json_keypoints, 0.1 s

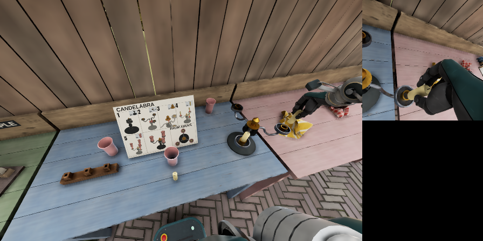R 366 -606 293, 0 2 -100, 82 -57 -1, 15, tips 15 32 124, 21 62 125, 4 62 125, -13 57 122, -27 59 110. Base. Camera 128 -27 661, 66 -16 -74, -25 -97 0
{"arm": {"points": [365.2, -608.2, 413.3, 351.5, -595.7, 293.4, 379.9, -615.5, 293.1], "thumb": [15.1, 32.3, 123.8], "index": [21.4, 61.5, 125.3], "middle": [3.9, 62.3, 124.7], "ring": [-12.7, 57.0, 121.6], "little": [-27.1, 58.6, 109.7]}, "base": [0.0, 0.0, 0.000]}

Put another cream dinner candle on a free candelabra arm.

{"arm": {"points": [366.9, -614.2, 380.5, 359.9, -606.9, 260.5, 376.2, -618.5, 260.5], "thumb": [16.8, 44.8, 120.2], "index": [20.7, 52.7, 122.6], "middle": [4.1, 58.7, 123.2], "ring": [-12.7, 57.0, 121.7], "little": [-27.0, 58.6, 109.7]}, "base": [0.0, 0.1, 0.000]}
